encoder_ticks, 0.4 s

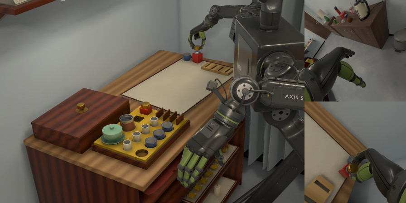R joints 102 122 -109 62 112 -46 -38, 116 -800 898, 1 -1 -100, 85 -53 1, 29, tips 15 22 124, 24 66 126, 6 66 125, -10 42 56, -22 42 51. L joints 60 113 -47 122 84 -67 41, 339 488 1098, 0 0 -100, -92 -38 0, 96, tips 15 12 123, 21 -106 124, 4 -106 125, -13 -107 122, -28 -104 102. Torso joints 424. Base. Camera 497 1296 1750, -5 -87 -49, -99 9 -6
3205,3441,804,2750,3317,1519,1612,29,15,22,124,24,66,126,6,66,125,-10,42,56,-22,42,51,2725,3332,1517,3438,3007,1286,2512,96,15,12,123,21,-106,124,4,-106,125,-13,-107,122,-28,-104,102,424,0,0,2048

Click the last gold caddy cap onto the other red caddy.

3217,3441,789,2748,3318,1527,1606,14,17,45,119,22,54,122,5,57,121,-11,42,57,-22,42,51,2725,3332,1516,3438,3007,1286,2512,96,15,12,123,21,-106,124,4,-106,125,-13,-107,122,-28,-104,102,424,0,0,2048
